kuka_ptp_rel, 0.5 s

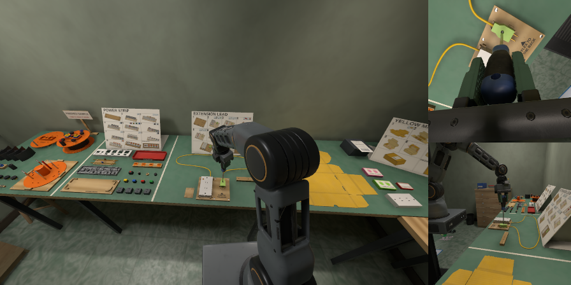R joints -15 20 106 -12 52 -99, 497 84 200, 9 -15 -98, -85 -52 0, 31. Torso joints 508. Base. Camera 24 162 745, 75 -4 -66, -6 -100 0

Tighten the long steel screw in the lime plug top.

PTP_REL {A1 1.70, A2 -1.43, A3 3.51, A4 4.45, A5 -7.05, A6 -40.21}
GRIP(21.9)
